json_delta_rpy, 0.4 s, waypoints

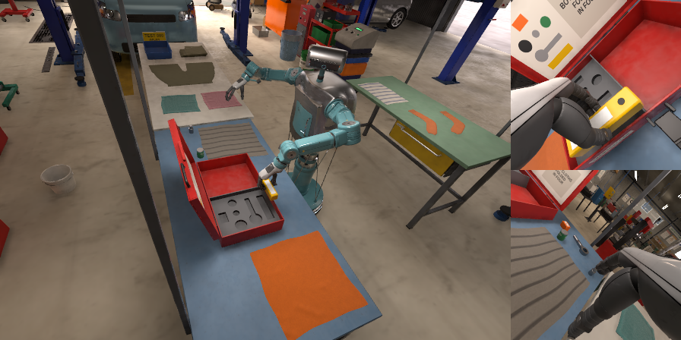R 500 -290 218, 17 5 -98, 95 26 18, 96, tips 15 -12 123, 21 106 124, 4 106 125. L 571 449 161, -20 -1 -98, -98 0 20, 31, tips 16 -23 124, 21 -68 125, 4 -69 125. Base. Camera 999 1169 1030, -32 -65 -68, -93 36 9

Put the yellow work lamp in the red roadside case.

{"right": {"position": {"x": 0.1, "y": -0.1, "z": -0.1}, "rotation": {"roll": 0.0, "pitch": -0.1, "yaw": 0.0}, "thumb": {"thumb_x": -0.1, "thumb_y": 0.1, "thumb_z": 0.0}, "index": {"index_x": 0.0, "index_y": -0.1, "index_z": 0.0}, "middle": {"middle_x": 0.0, "middle_y": -0.1, "middle_z": 0.0}}, "left": {"position": {"x": 24.3, "y": 43.0, "z": -48.8}, "rotation": {"roll": 0.5, "pitch": -0.5, "yaw": 0.5}, "grip": 0.17, "thumb": {"thumb_x": 1.1, "thumb_y": -27.9, "thumb_z": -9.0}, "index": {"index_x": -0.6, "index_y": 18.2, "index_z": -5.4}, "middle": {"middle_x": 0.4, "middle_y": 10.3, "middle_z": -3.9}}}
